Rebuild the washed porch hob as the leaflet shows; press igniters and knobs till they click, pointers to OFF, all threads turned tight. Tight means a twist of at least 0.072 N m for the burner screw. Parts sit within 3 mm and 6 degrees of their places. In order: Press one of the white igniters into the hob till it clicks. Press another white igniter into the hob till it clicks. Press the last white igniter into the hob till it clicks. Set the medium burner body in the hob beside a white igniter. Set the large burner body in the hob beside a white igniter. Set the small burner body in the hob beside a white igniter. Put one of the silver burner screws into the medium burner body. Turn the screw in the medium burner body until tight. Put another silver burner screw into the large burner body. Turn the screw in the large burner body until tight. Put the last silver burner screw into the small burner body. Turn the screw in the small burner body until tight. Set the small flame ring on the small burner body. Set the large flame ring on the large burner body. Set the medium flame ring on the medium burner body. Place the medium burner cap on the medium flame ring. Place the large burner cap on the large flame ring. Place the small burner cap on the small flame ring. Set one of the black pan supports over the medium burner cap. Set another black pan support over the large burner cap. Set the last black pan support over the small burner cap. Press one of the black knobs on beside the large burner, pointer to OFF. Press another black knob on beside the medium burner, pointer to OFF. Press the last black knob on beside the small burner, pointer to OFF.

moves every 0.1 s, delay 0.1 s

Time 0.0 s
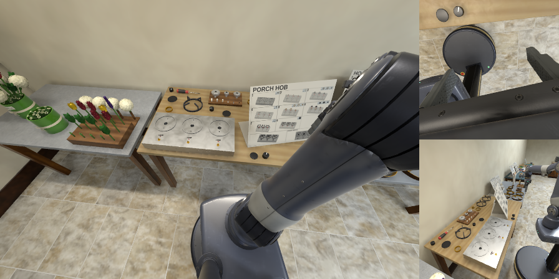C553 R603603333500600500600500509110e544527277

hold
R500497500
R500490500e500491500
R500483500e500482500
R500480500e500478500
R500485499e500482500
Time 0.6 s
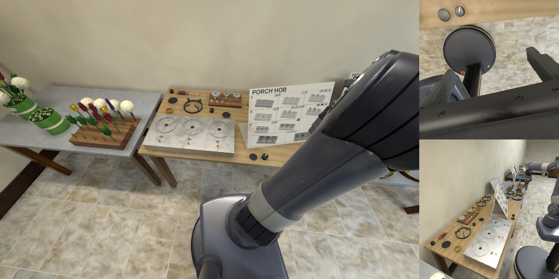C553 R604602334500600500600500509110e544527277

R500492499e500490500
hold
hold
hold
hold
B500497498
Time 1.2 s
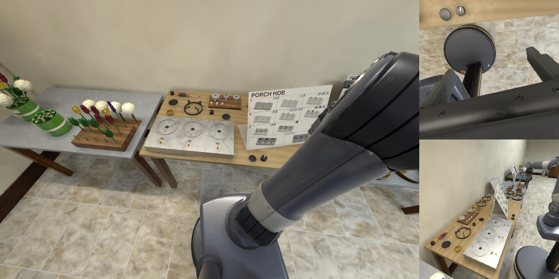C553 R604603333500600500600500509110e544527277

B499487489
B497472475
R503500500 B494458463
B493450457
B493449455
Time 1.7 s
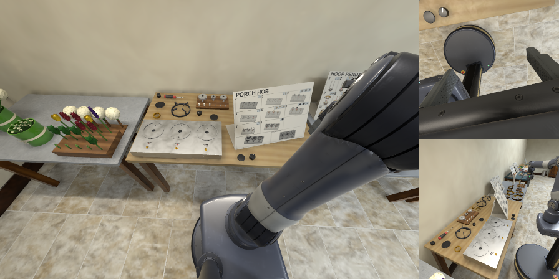C553 R604603333500600500600499509110e544527277

B494455460
B496467470
B498482484
B502495495
B511499500
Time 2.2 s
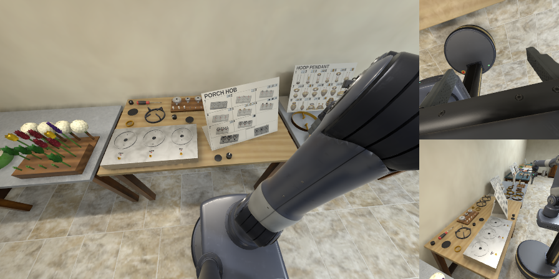C553 R603603334500600501600500509110e543527277

B522498501
B533496501
R501501502 B543494501
B551493501
B557493501
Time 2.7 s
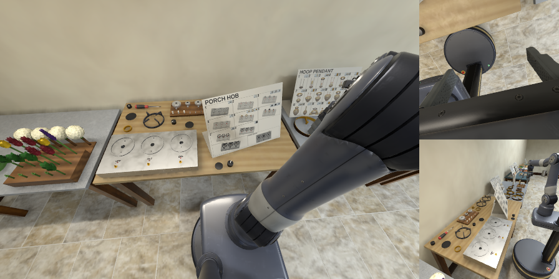C553 R603603334500600501600500509110e544527277

B562492501
B564492501
B566492501
B563492501
B560492501
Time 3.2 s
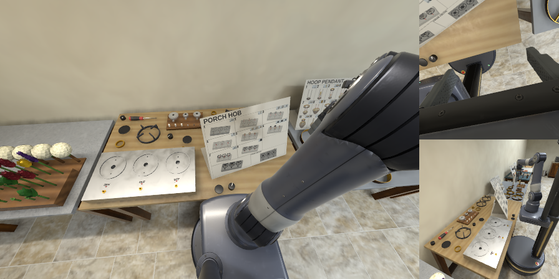C553 R603603333500600500600500509110e544527276

B556493501
B551494501
B542495501
B532496500
B521497500
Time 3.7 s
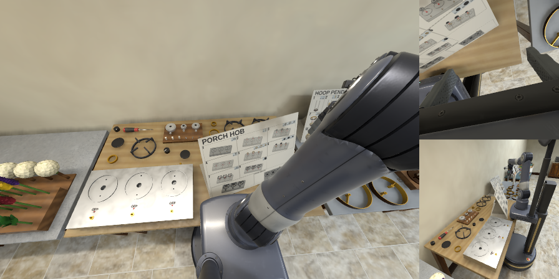C554 R603603333500600500600500509110e544527276

B510498500
hold
hold
hold
hold
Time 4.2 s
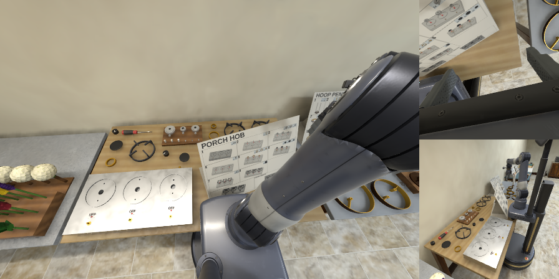C553 R603603333500600500600500509110e544527277

R490503503500500500460
R477505506500499500460
R461507511501498500460
R450509515502498500460
R442509517502498500460
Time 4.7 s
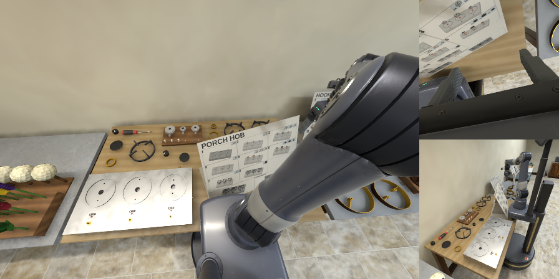C553 R588606338501600502599499511082e538526273

R439508518501498500460
R438506518501498500460
R438505518502498501463
R438505518503497501500
R439504518502497501500
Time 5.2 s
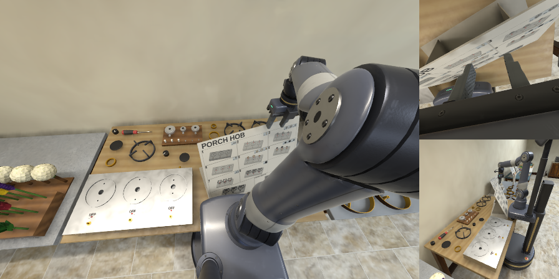C553 R555610348501600505599498515037e531525268

R438504518502497501500
R438506518502498501500
R438507517502498501500
R437508518502497501500
R437510518502497502500
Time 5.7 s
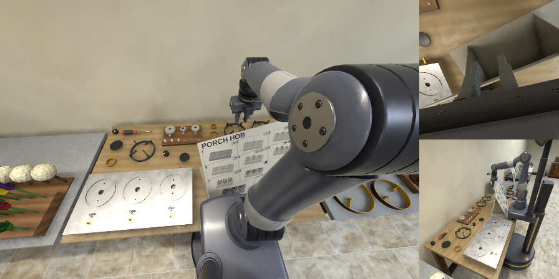C553 R521613357500600508598498520027e529525274

R438511517502497502500
R437512517503497501500
R438513517503498501500
R438514517502498501500
R439514516502497501500
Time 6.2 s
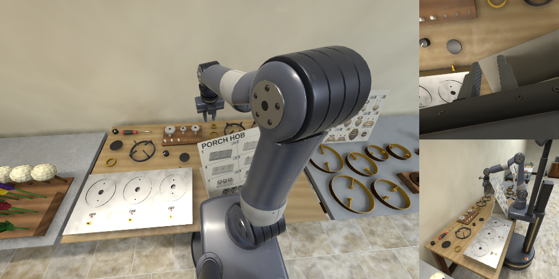C553 R487620366499599511597498524027e519529288

R438515516502497502500
R440515516502498502500
R439517517502498501500
R441518516502498501500
R442522516502498502500
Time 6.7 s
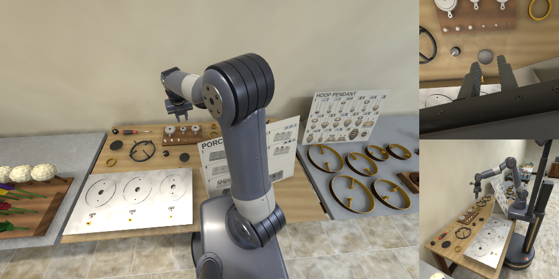C553 R454629374497599514596499528027e502539303

R444527516503498502500
R448535515503498501500
R456542512502498501500
R465550510502498502500
R473556508502498502500
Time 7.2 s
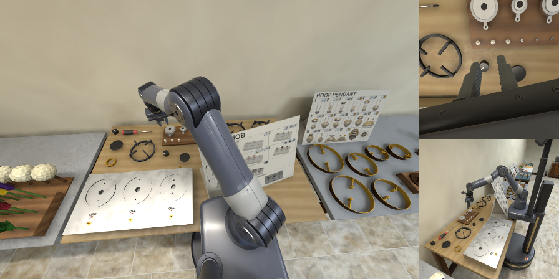C553 R427649381495598518595499532027e483557314

R481558506
R490554504501499501500
R496542502502499501500
R500528500
R501513499
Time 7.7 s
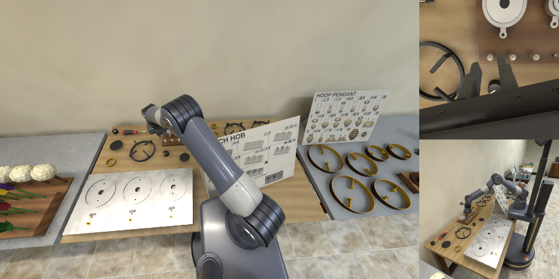C553 R421674382493598520594500534027e475571320

hold
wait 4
R502498499
hold
R502498499
hold
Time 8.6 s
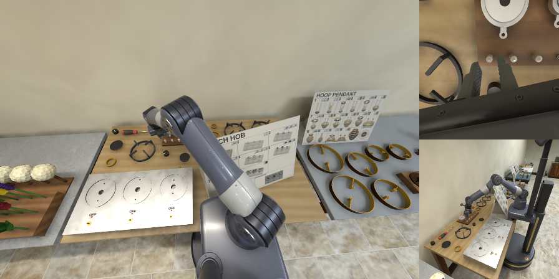C553 R421675382493598520594500533027e475572321

hold
R500507499
R499515498500499501500
R500519499
R500519500
R500518501
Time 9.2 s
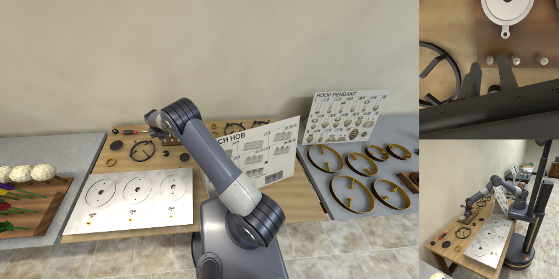C553 R421682382492598520594501534027e473576322

R500514501500500500500
R501508500
hold
hold
R501498499500500500473
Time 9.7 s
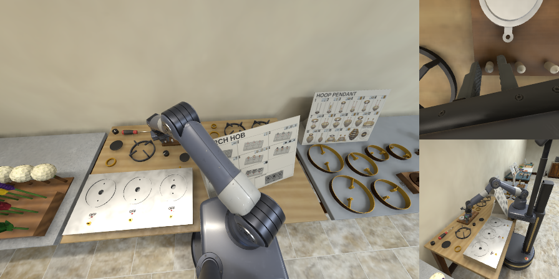C553 R421687383492598519594500534027e473579323

hold
hold
hold
hold
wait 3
R501490499
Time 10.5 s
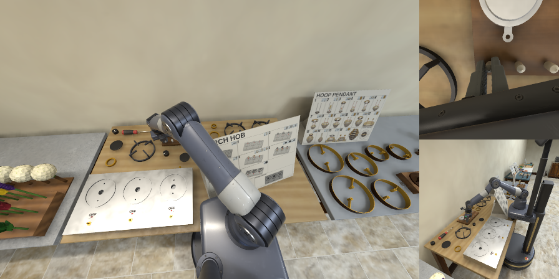C553 R421687383493598519594500534010e473579323

R501478499
R499463497500499500500
R495454493500497500500
R486453482500495500500
R477460471499493500500
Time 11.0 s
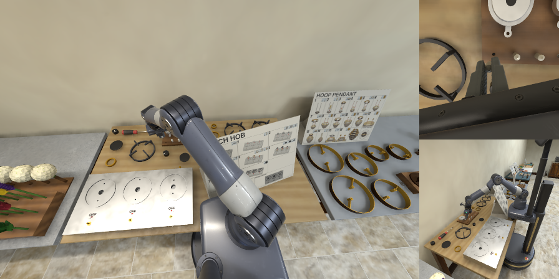C553 R418668379492598519592501538010e475568318

R468470462499492500500
R464481457500492500500
R462488455500491500500
R462490454500491500500
R462493454499491500500
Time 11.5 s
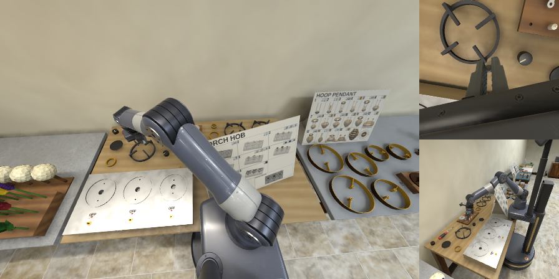C553 R399658357489598517585500552010e468564305

R461494453500491500500
R462496454500491500500
R462497453500490501500
R462498454500491501500
R461499454500491501500
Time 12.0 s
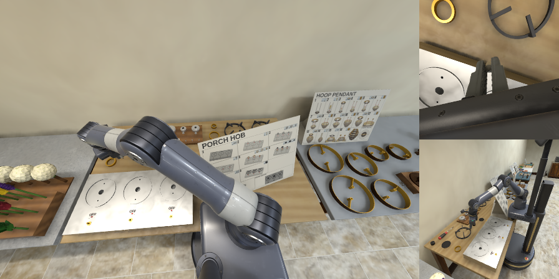C553 R377656331486598515575500566010e458569293

R462503455500492501500
R464507456500492500500
R470516463500493500500
R479523474500495501500
R489524485
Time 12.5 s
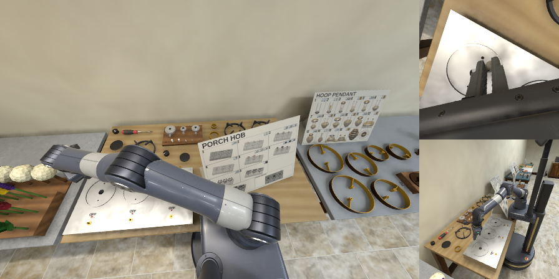C553 R359663310484598513565500576010e448583284

R497519495500499501500
R501510500
hold
R501499500
hold
R501500500
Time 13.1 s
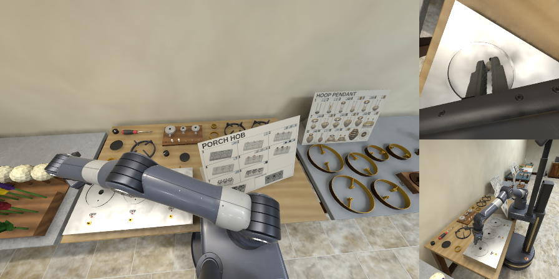C553 R358668309484598513565501576010e447586283

R501505500499500499500
R501509500
R501510500
R502508499
R502507499
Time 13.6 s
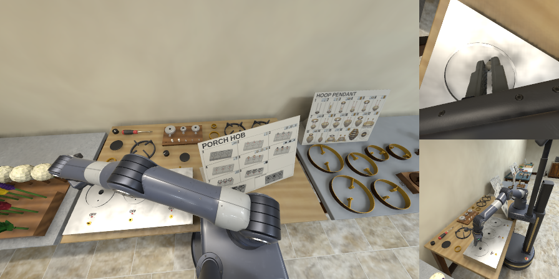C553 R358673309484598512565501576010e446589284

R501507500
R501507500
R501508500
R501508500
R501508500
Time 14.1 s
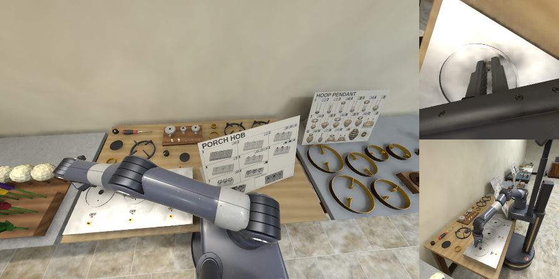C553 R358677309484598512565501576010e445592284

R502510500
R502513500
R501515500499500499500
R501519500
R501522500
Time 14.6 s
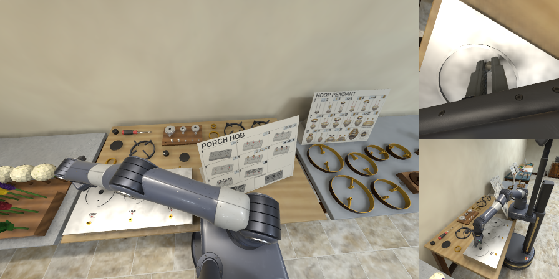C553 R357677309484598512565501576010e444593284

R501524500
R502523499
hold
R502521499
hold
R502520499
R502515499
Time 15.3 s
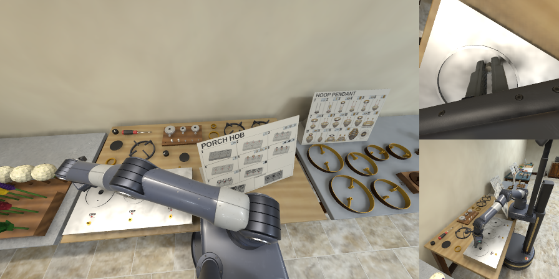C553 R357678310484598513565501576010e444594284

R502509499
R502503499
R502498499
R502496499
hold
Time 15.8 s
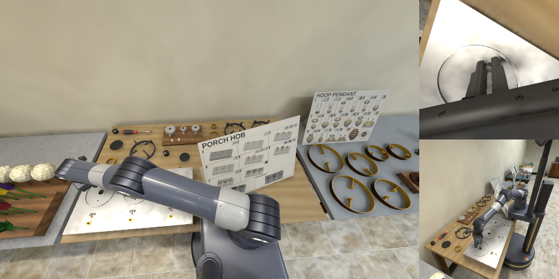C553 R358678309484598512565501576010e445592284

hold
R502496499500500499510
hold
hold
hold
